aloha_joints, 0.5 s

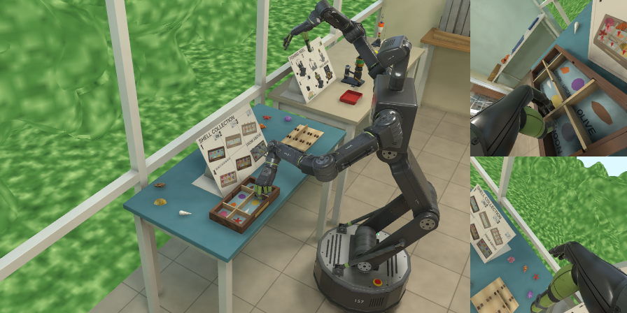R joints 130 43 -84 88 -88 98 -135, 484 -213 510, 0 0 -100, 100 0 0, 96, tips 15 -12 123, 21 106 124, 4 106 125, -13 107 122, -28 104 102. L joints 66 42 -82 84 38 -102 109, 525 352 35, -11 10 -99, -35 -94 -6, 14, tips 15 -32 125, 24 -61 126, 6 -61 126, -10 -42 59, -22 -40 55. Torso joints 442. Base. Camera 256 1972 1398, 20 -79 -57, -97 -24 0
[1.155, 0.740, -1.438, 1.474, 0.669, -1.778, 1.907, 0.15, 0.015, -0.032, 0.125, 0.024, -0.061, 0.126, 0.006, -0.061, 0.126, -0.010, -0.042, 0.059, -0.022, -0.040, 0.055, 2.272, 0.743, -1.465, 1.528, -1.536, 1.715, -2.352, 1.00, 0.015, -0.012, 0.123, 0.021, 0.106, 0.124, 0.004, 0.106, 0.125, -0.013, 0.107, 0.122, -0.028, 0.104, 0.102, 0.442, 0.000, 0.000, 0.000]

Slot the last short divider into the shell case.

[1.213, 0.764, -1.437, 1.522, 0.708, -1.829, 1.893, 0.14, 0.015, -0.032, 0.125, 0.024, -0.061, 0.126, 0.006, -0.062, 0.126, -0.010, -0.040, 0.065, -0.022, -0.040, 0.057, 2.271, 0.746, -1.465, 1.532, -1.536, 1.714, -2.350, 1.00, 0.015, -0.012, 0.123, 0.021, 0.106, 0.124, 0.004, 0.106, 0.125, -0.013, 0.107, 0.122, -0.028, 0.104, 0.102, 0.443, 0.000, 0.000, 0.000]
